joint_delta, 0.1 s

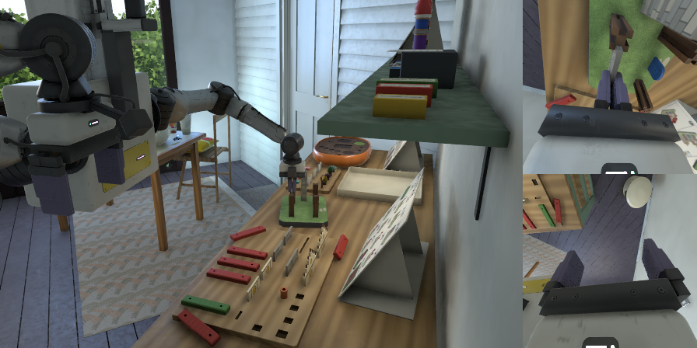R joints 16 119 3 125 124 -89 31, 312 -413 501, 0 0 -100, 0 -100 0, 94. L joints 65 86 -94 91 88 -61 105, 376 605 113, 0 -1 -100, 99 16 0, 5. Torso joints 556. Base. Camera 664 -821 690, -26 91 -34, 96 27 -2

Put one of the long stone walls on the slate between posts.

L495496498495500508500495 B500500500
